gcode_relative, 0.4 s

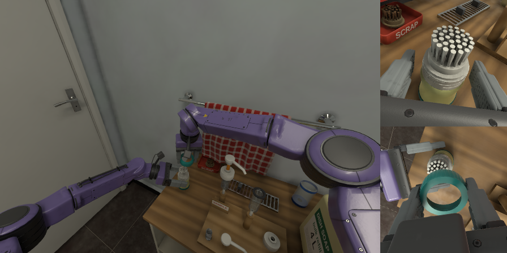R 575 -1 184, 15 8 -98, 11 -99 -7, 58. L 587 15 61, 5 -94 -34, -100 -6 1, 74. Base. Camera 141 -2 590, 87 -3 -50, -3 -100 0

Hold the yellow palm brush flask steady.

T1 G91 G1 X7.9 Y10.6 Z-40.6 A-3.6 B6.5 C0.0 S49.7
T2 G91 G1 X0.2 Y2.0 Z-16.3 A-4.8 B-0.8 C-7.4 S73.6
